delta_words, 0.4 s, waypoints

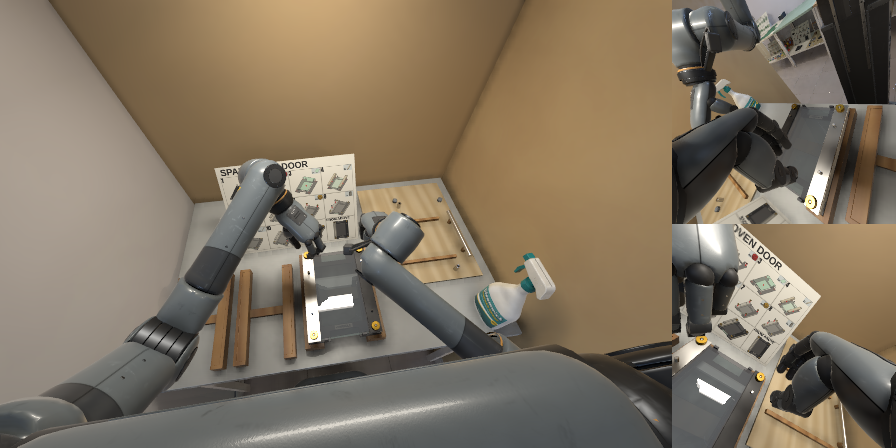R 84 580 347, 0 100 0, -10 0 100, 27, tips 17 25 123, 25 68 125, 6 68 124, -13 40 67. L -82 581 329, 1 100 1, -87 0 50, 26, tips 17 -25 124, 25 -68 125, 6 -68 125, -13 -40 67. Base. Camera 759, 0 82 57, 100 0 0

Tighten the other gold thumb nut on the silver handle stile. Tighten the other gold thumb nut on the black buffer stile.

R down 98 open 1t500500500i500501500m500500500r500500500 L down 98 away 1 open 1t500500500i500500500m500500500r500500500 B500500500
